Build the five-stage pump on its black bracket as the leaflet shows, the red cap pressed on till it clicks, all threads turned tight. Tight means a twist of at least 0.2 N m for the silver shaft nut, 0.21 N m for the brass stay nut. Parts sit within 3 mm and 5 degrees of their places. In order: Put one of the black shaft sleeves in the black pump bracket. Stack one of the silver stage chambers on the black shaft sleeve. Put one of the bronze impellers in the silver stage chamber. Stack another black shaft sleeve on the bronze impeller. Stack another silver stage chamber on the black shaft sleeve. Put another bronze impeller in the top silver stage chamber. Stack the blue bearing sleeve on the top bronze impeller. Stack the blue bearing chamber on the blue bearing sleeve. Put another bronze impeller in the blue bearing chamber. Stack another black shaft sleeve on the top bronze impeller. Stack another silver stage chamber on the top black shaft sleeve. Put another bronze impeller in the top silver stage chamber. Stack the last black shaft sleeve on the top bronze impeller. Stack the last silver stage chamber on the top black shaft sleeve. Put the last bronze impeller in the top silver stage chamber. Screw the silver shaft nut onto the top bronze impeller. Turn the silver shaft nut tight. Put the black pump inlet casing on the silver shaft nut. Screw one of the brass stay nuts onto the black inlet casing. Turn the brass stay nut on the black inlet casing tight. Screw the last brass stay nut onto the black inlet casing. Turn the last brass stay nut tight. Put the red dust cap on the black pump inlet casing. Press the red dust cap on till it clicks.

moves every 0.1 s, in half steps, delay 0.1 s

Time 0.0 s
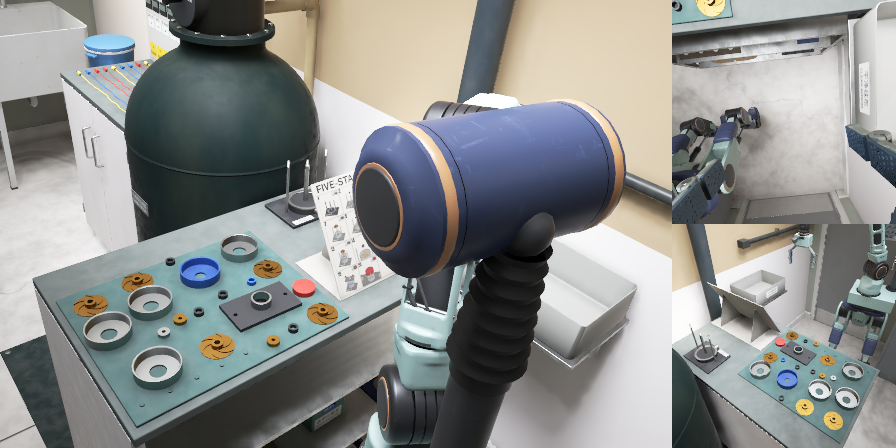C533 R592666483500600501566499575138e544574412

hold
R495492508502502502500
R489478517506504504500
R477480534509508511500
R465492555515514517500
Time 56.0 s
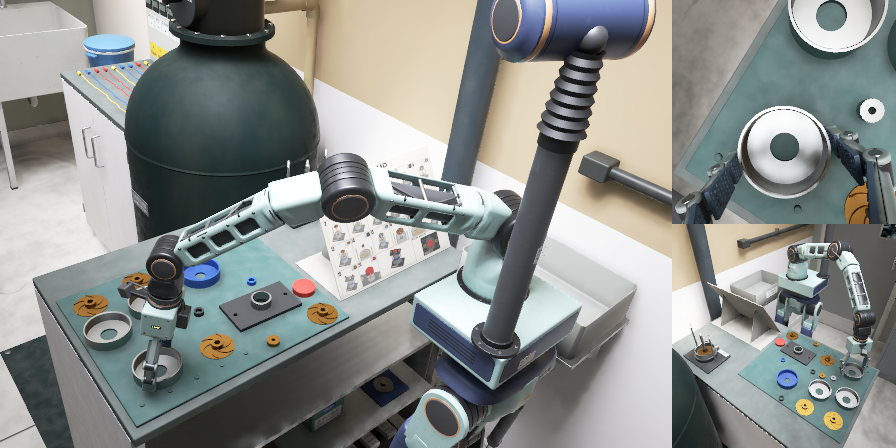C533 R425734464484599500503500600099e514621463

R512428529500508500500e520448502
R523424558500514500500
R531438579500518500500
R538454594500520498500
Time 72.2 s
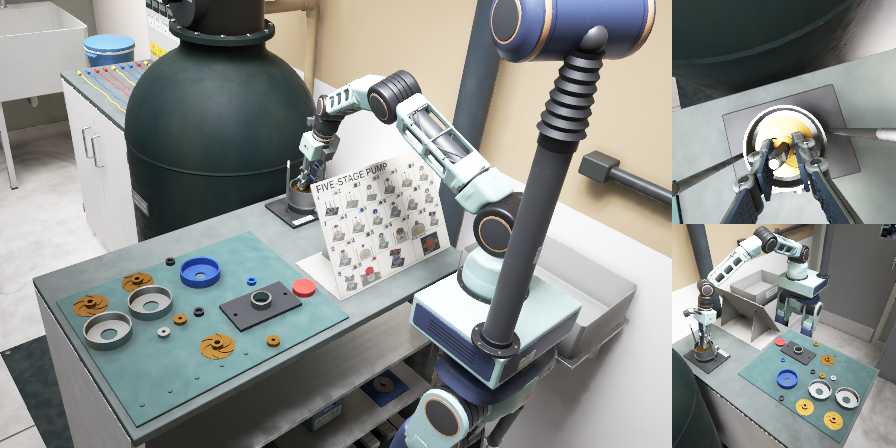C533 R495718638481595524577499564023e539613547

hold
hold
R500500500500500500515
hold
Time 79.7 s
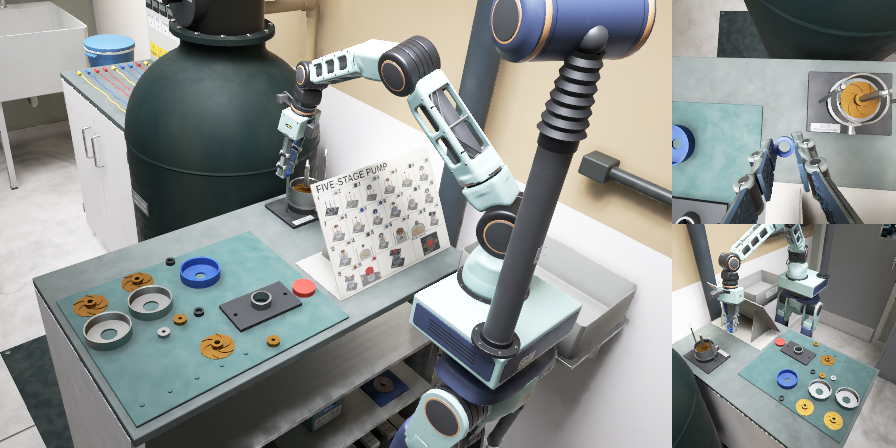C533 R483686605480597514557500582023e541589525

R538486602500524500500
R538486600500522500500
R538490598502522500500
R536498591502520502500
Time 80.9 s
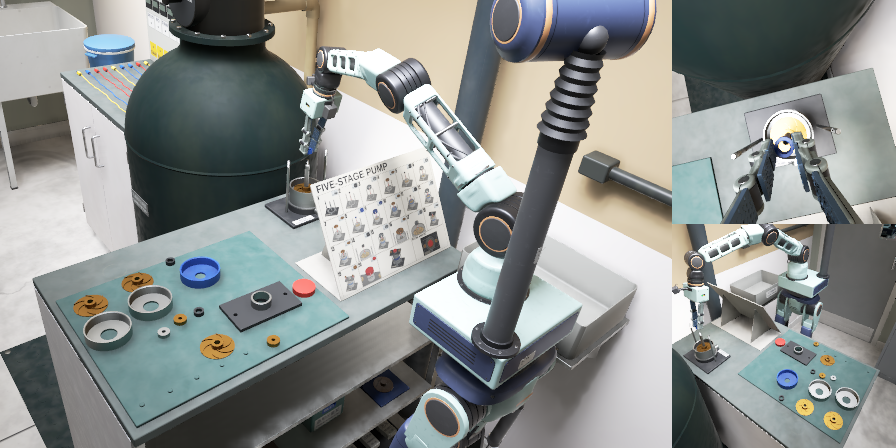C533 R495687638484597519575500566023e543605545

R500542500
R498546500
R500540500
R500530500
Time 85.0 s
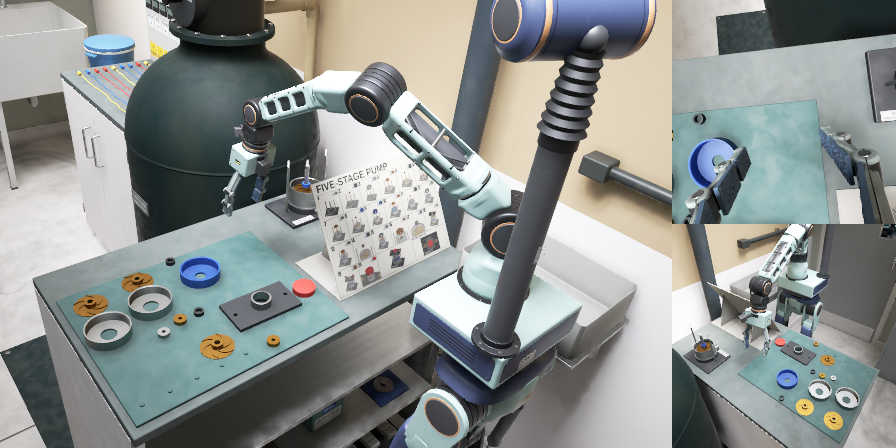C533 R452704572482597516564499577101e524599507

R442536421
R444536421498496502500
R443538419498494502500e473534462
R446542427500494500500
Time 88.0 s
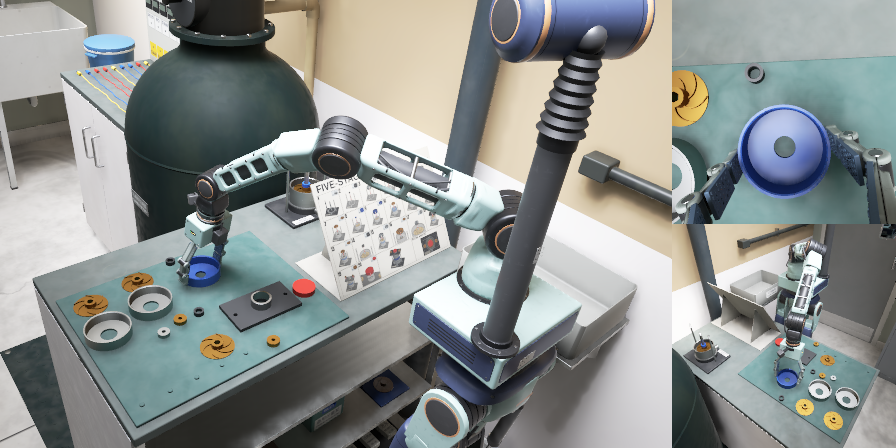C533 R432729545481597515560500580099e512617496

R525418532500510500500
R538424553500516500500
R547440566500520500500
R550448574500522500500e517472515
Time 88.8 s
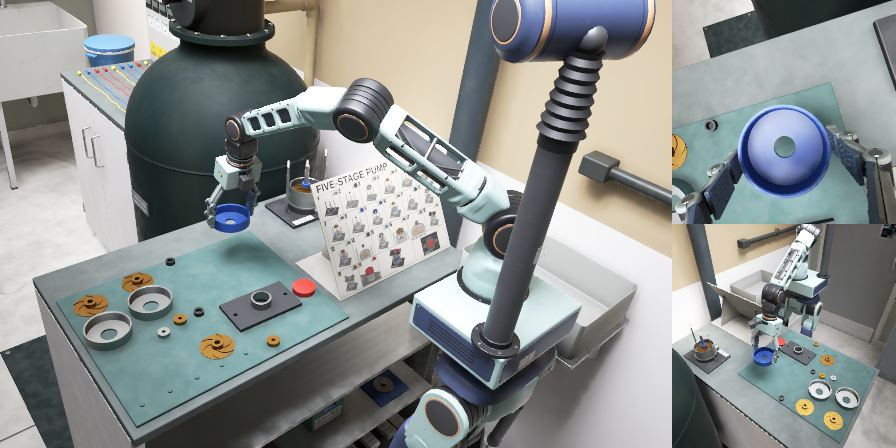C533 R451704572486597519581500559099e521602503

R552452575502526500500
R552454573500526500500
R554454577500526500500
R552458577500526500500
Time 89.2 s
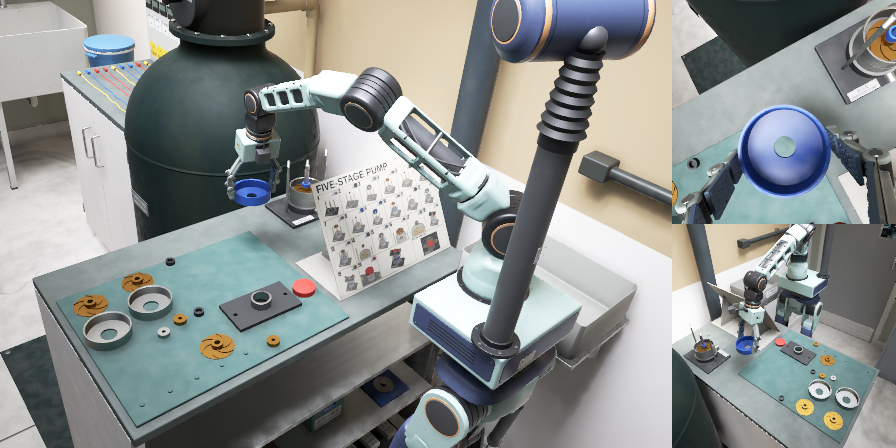C533 R463694589490597522591500542099e525599510

R552460577500526500500
R554462579502526500500
R556464579502526500500e507510539
R555468581500526500500
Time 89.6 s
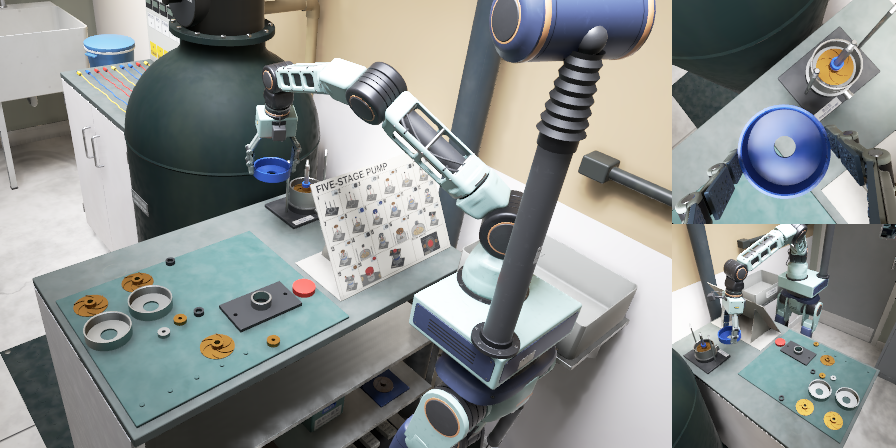C533 R475686607495597524598500522099e527600519

R553474581500524500500
R557480583502524500500
R557484583502524500500
R553494583500522500500
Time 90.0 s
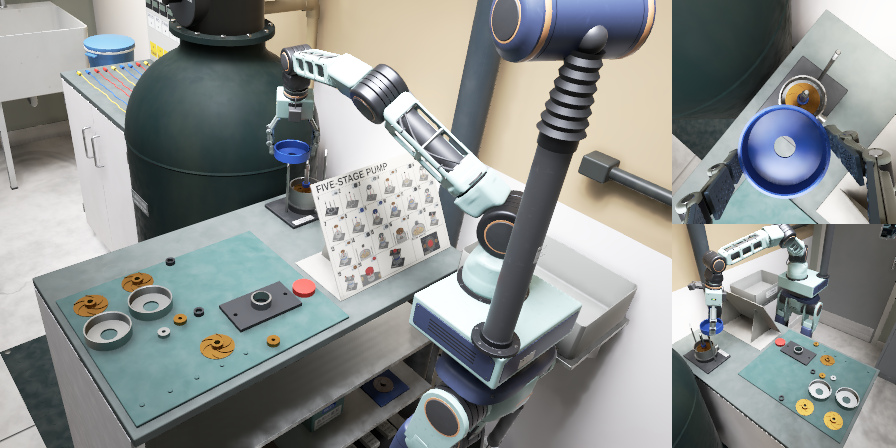C533 R487681625499597524600500504099e531606532

R552508579500520500500
R536522553502512500500
R518528526
R503518506
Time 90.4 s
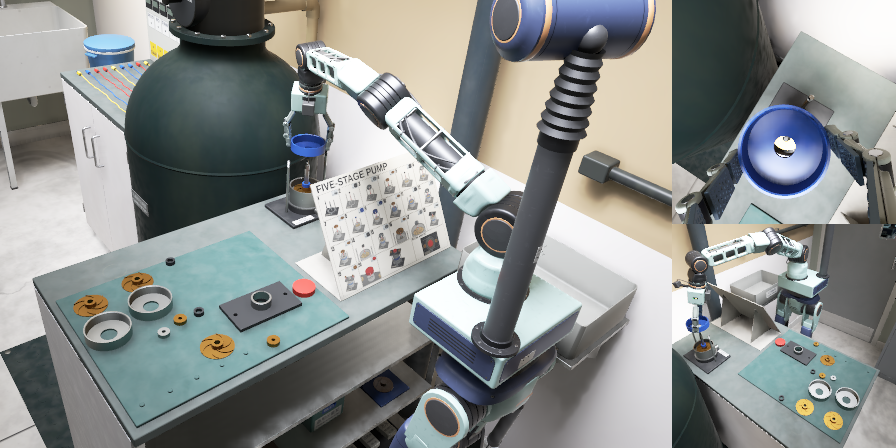C533 R495686637501597524600500494099e534614542

R500506500500500500500
hold
hold
R498518500
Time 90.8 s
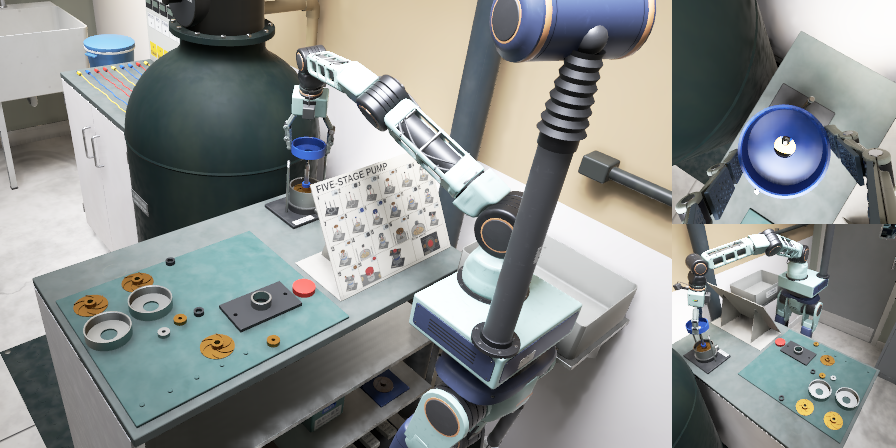C533 R495687638502597524600500494099e534614543

R500544500
R500572498
R500586498
R500586498e480538498
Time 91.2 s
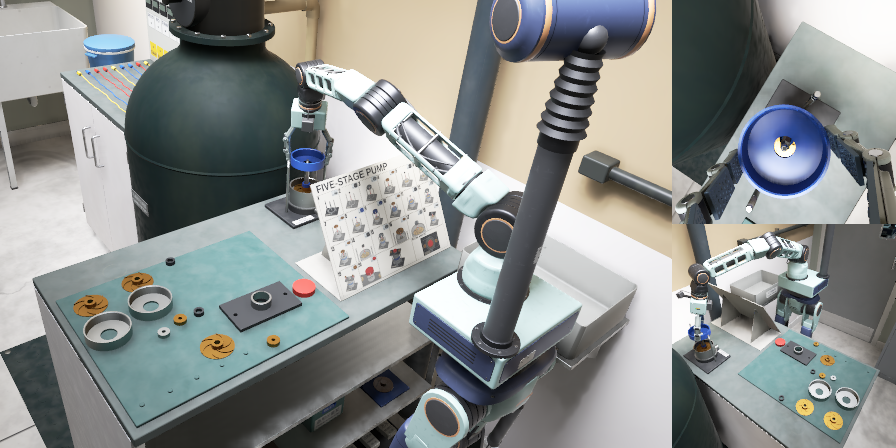C533 R495702638502597524600500494099e532619543

R500570500e486534501
R502546500
R502526498
R500512498
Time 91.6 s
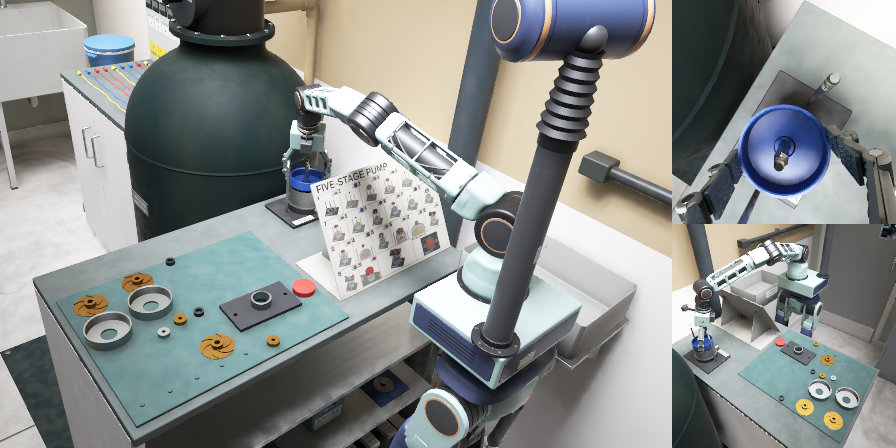C533 R495714638502597524600500494099e530625543

R498504500
hold
hold
R500500500500500500513
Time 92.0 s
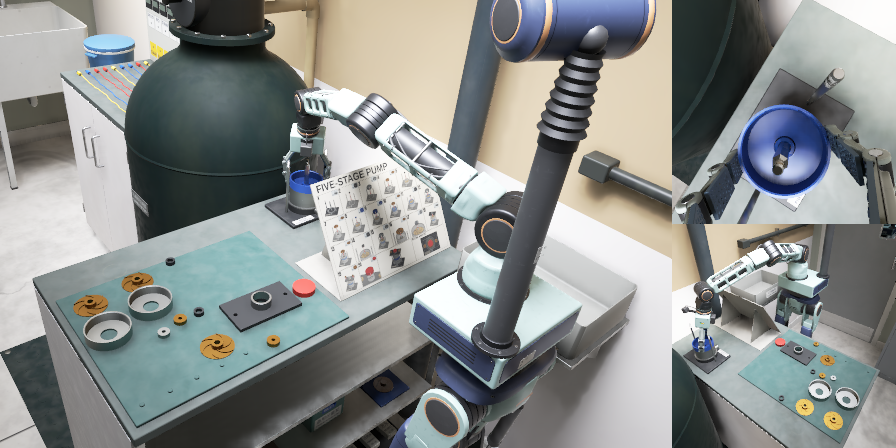C533 R495715638501597524600500494099e530625544

hold
hold
hold
hold
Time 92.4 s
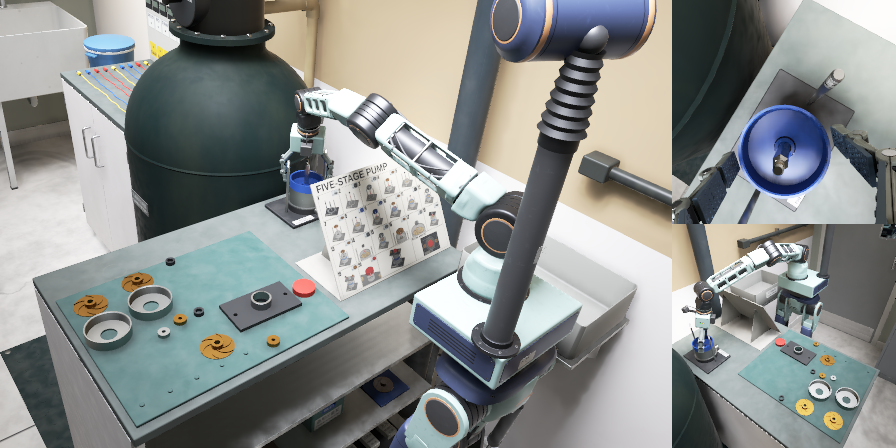C533 R495715638501597524600500494112e530625544

hold
R500476498
R500446498
R500416500
R500402496500498500500
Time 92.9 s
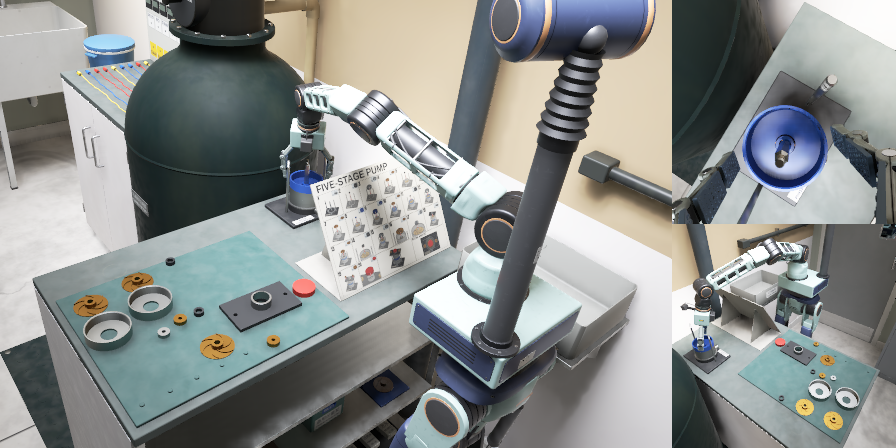C533 R495707637501597524600500494112e531620542

R498404478500492498500
R492418453500486498500
R484444424500476500500
R480472402498470500500e495422413
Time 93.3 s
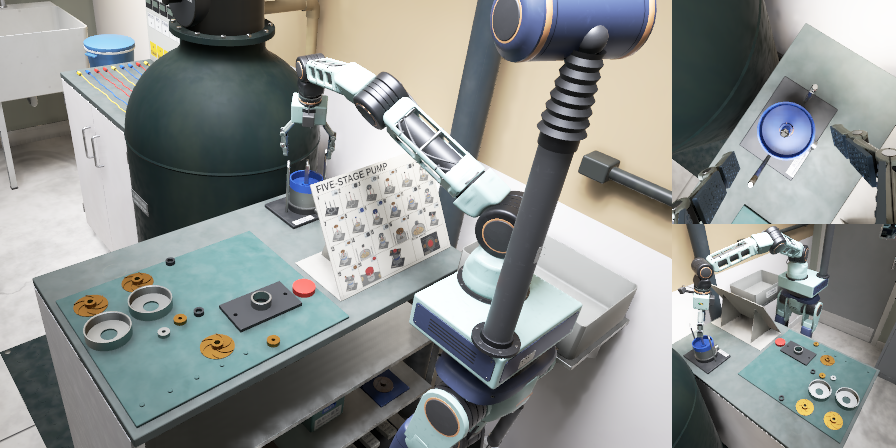C533 R493687631499597525600500502112e532604532

R479492392498468498500
R477502392500466498460
R475510395500466500460
R473514395498464500460
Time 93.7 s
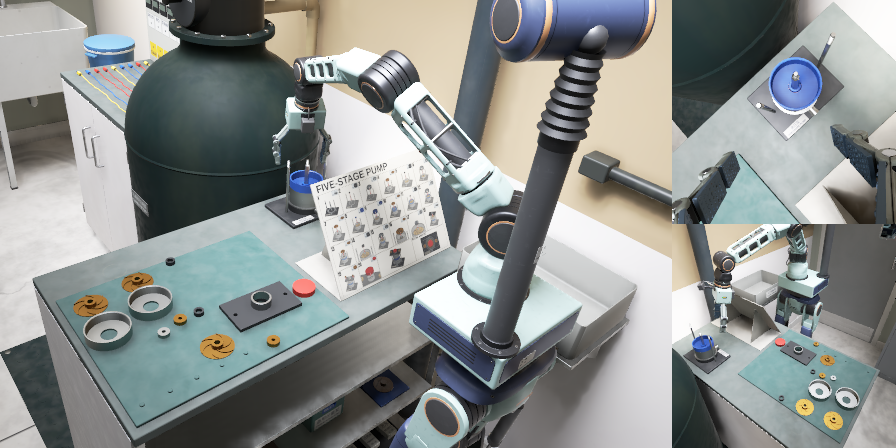C533 R489686607493597524596500528111e534590514

R470518399498464498460
R470522403498464498460
R470524403498464500462
R470524403498464500500
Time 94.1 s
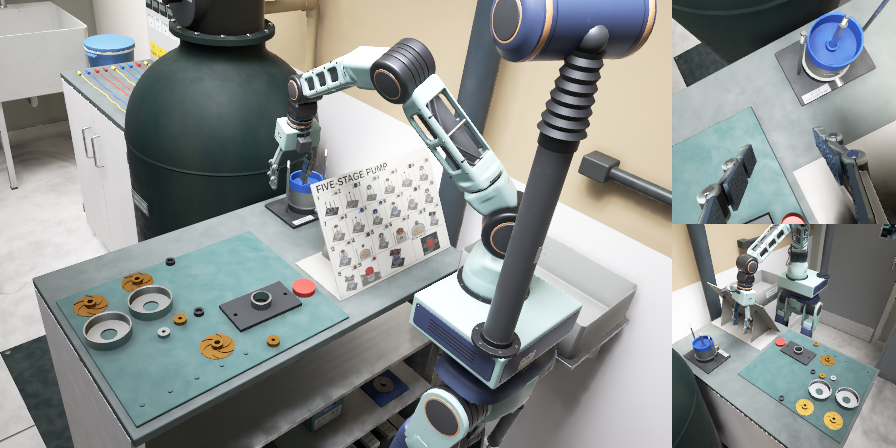C533 R482690584487597521584499554060e538583504

R472522405498464500500e511484467
R470524401500462500500
R470524401500462500500
R470524401498462500500
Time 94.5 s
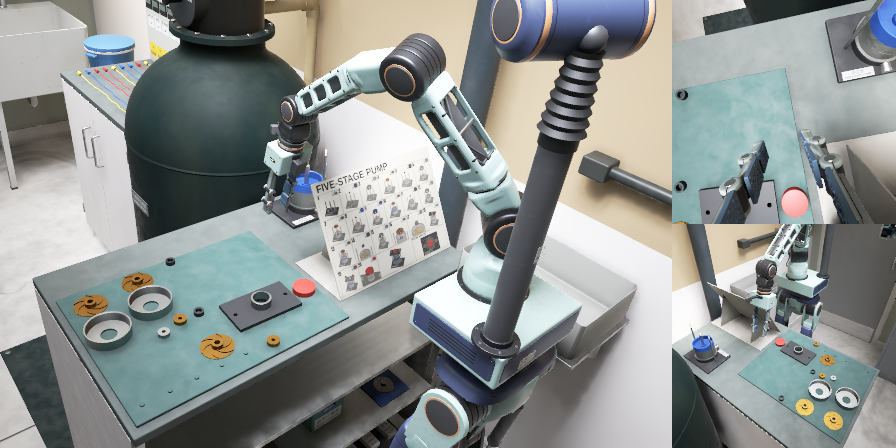C533 R476696563482597517566499575044e540579497

R472524403498464500500
R470526401498464500500
R472526401500464500500
R472526401500462500500
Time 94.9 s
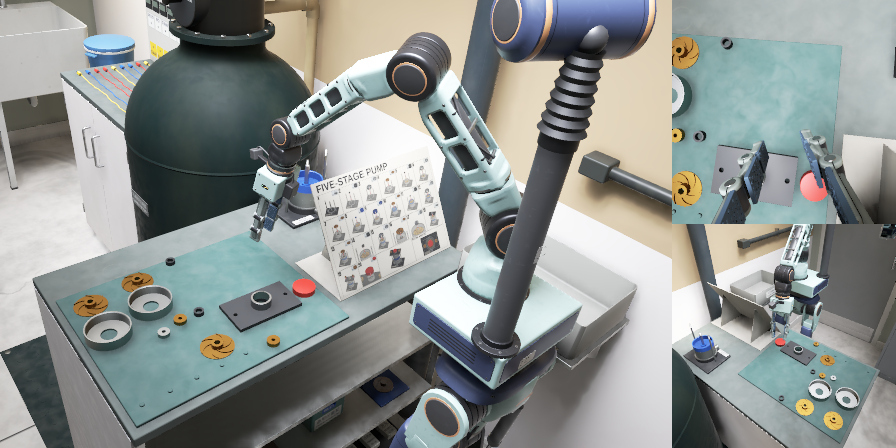C533 R469701541478597511542499591044e541578493

R470526401498464500500
R470528401498464500500
R470530399500464500500
R470528399500466500500e482514474
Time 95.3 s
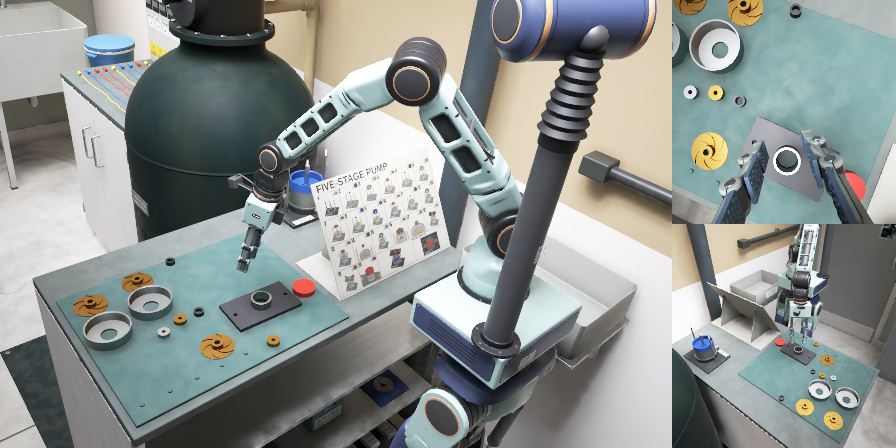C533 R463707519476597505515499599044e538580489

R469528397498466500500e480518472
R470530399498468502500
R472536403498470502500
R473542411500474500500
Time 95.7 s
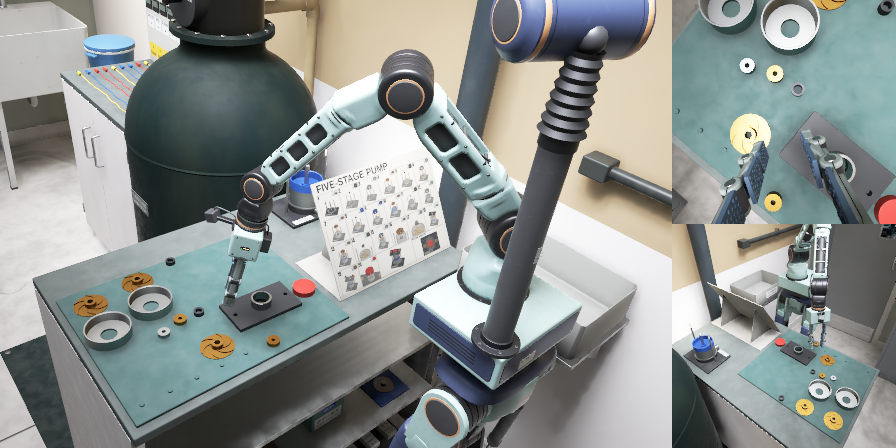C533 R457714496476597498490499599044e533585483

R483546442500486500500
R492546473
R499528494
hold
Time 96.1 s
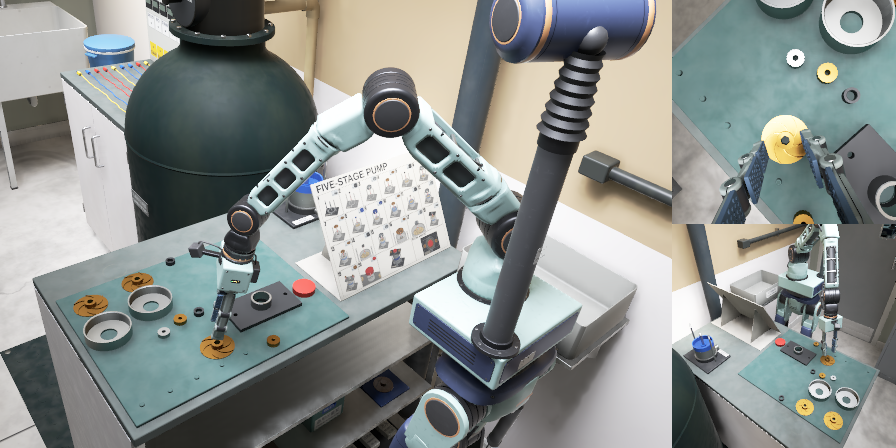C533 R453724485477597496481499598044e528590480

hold
hold
R500524500
R500546500
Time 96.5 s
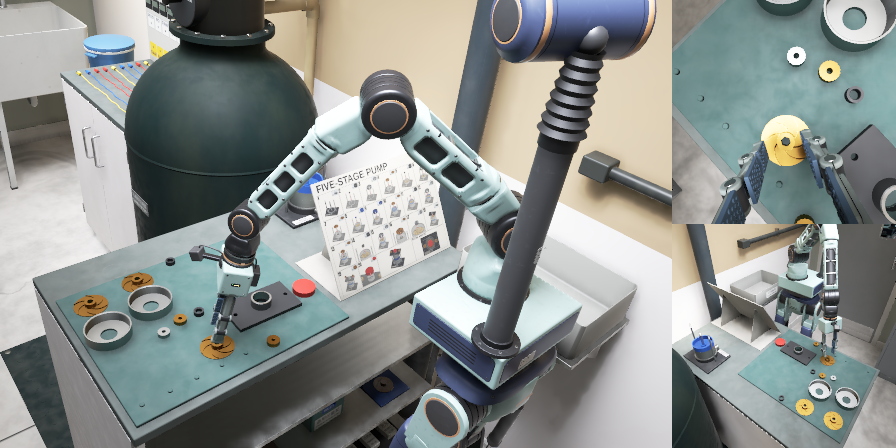C533 R453724485476597496481499598044e527591481

R500546500
R498528502
R500512500
hold
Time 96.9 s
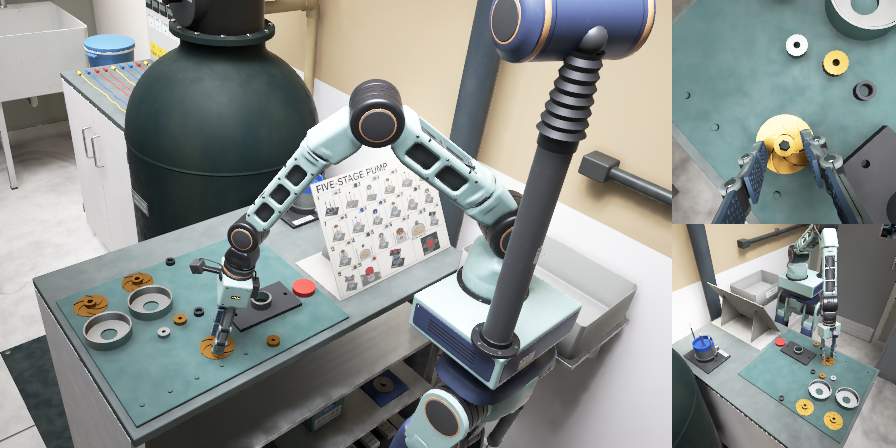C533 R453733485476597496481499598044e524596482

hold
R500500500500498500469
hold
R500502500
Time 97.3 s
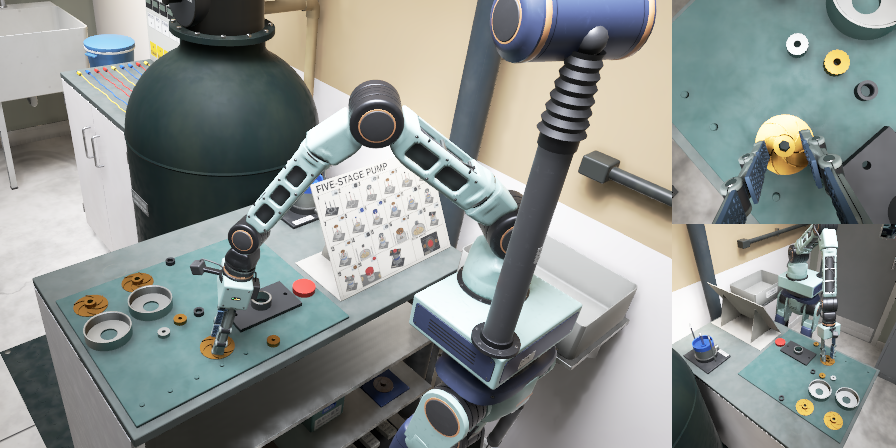C533 R453733485476597496480499598033e524596482

hold
hold
R500500500
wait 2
R500476500
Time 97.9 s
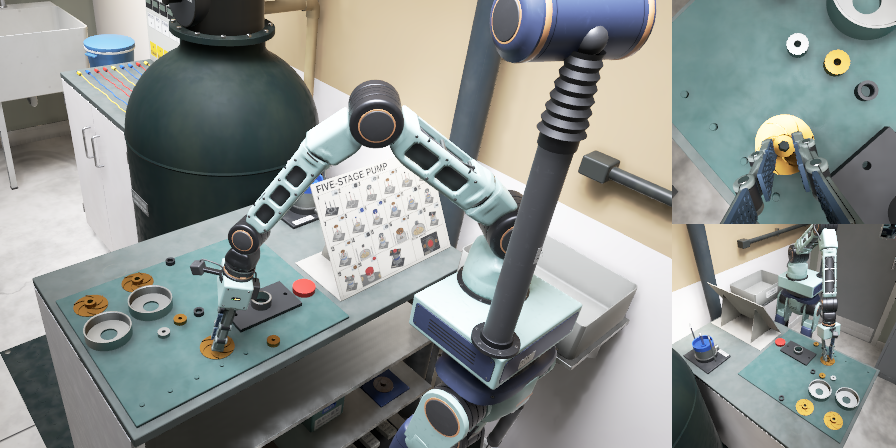C533 R453733485476597496480499598023e524596482

R502452504500502500500
R508432527500506500500
R516428554500510500500
R521438578500514500500
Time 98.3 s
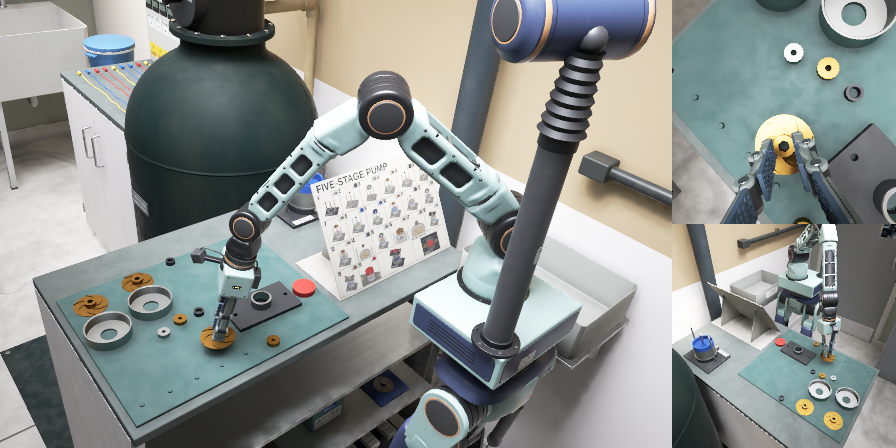C533 R454722489476597497483499599023e531587484

R526454591500518500500
R526466595500518500500e524478530
R528470599500518498500e520482528
R528468599500520498500
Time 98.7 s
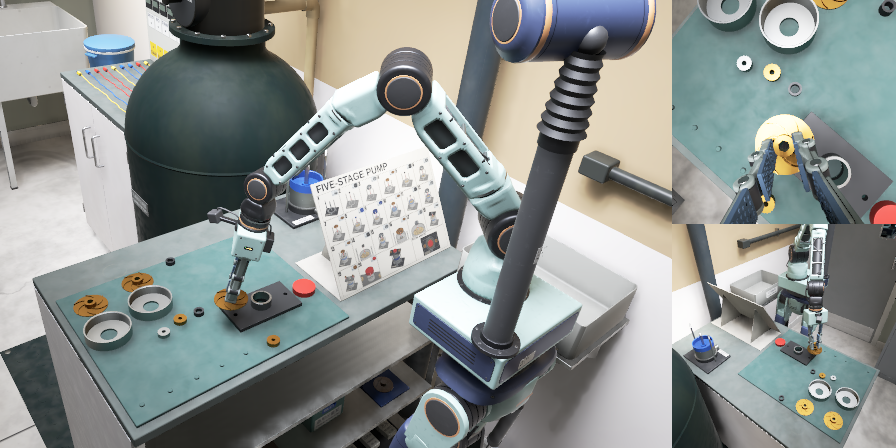C533 R460712509475597499496500600023e537581491

R528468599500520500500
R530468597500522500500
R528468595500522500500
R528468597502522500500
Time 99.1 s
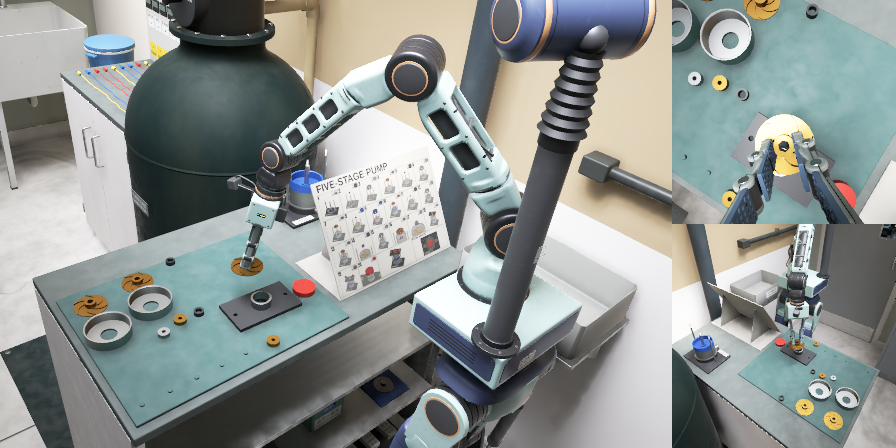C533 R466705531476597503512500599023e542578498

R528470599502522500500
R528470599500522500500
R528472597500520500500
R528470599502520500500
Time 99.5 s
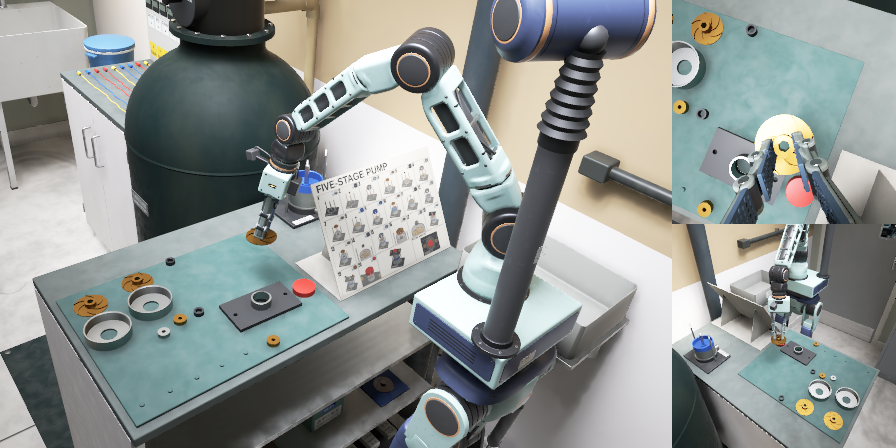C533 R473698552477597507528500596023e544577505

R530472599500522498500e498508524
R528472599500522500500
R528474599502522500500
R530474599502522500500
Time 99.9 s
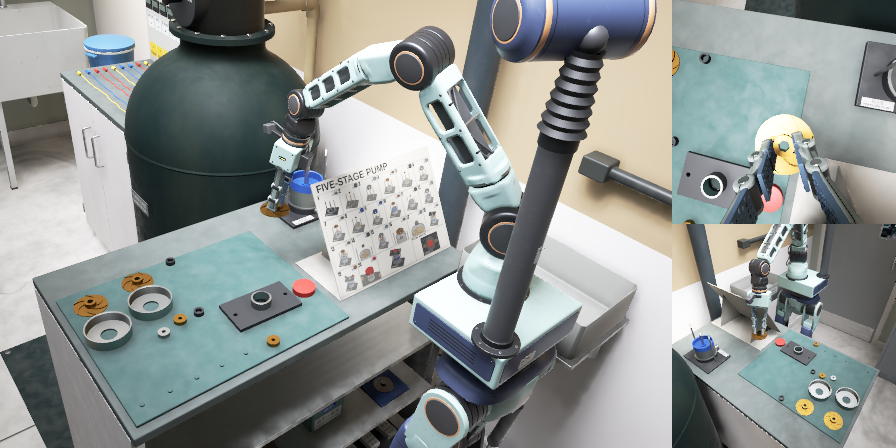C533 R479692574478597510543500590023e544579511

R530472601502522500500
R528474599500522500500
R528476601500522500500
R528478599502520500500
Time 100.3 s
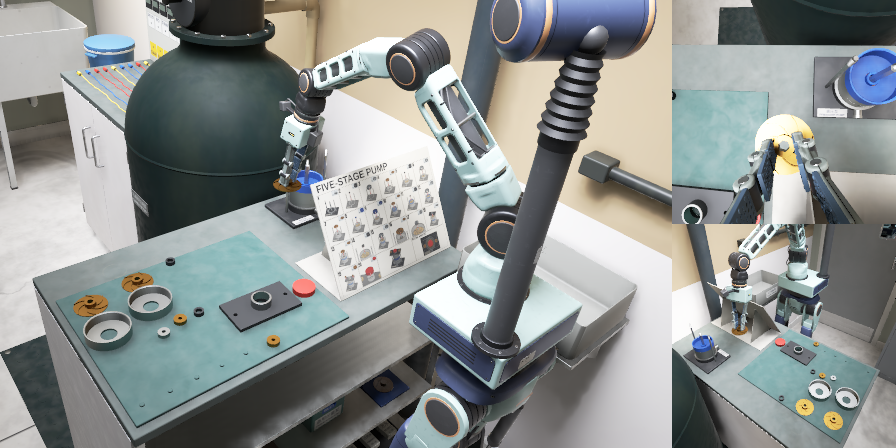C533 R485686596481597514558500582023e543584521

R527478603502520500500
R526482601502518500500
R527486603502518500500
R525492603502518502500
